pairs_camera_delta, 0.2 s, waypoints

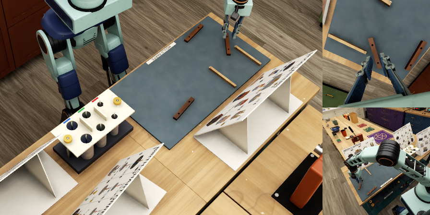R 269 -292 2046, -9 58 81, -100 -6 -7, 24. Base. Camera 1539, 9 -58 -81

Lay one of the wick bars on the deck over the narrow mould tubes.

position x=+2 y=-2 z=+2 rotation rx=+0.6 ry=-0.3 rz=-1.0 | base forward=+0 left=+0 turn_left=+0.0
